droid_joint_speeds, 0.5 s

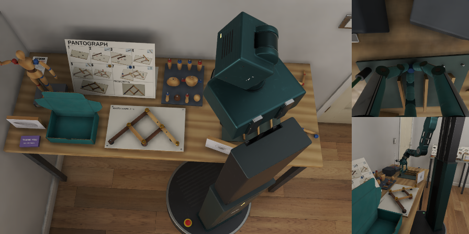R joints 77 9 76 39 -94 78, 220 -311 829, 0 0 -100, -91 -41 0, 11, tips 0 -13 152, 13 8 151, -12 7 151. Torso joints 812. Base. Camera -245 355 2328, 36 -19 -92, -48 -88 0

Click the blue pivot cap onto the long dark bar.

[0.13, -0.50, 0.87, 0.22, -0.32, -0.13, 1.00, 0.000, 0.006, -0.004, -0.008, -0.006, -0.008, 0.006, -0.004, -0.006, 0.000, 0.000, 0.000, 0.000]
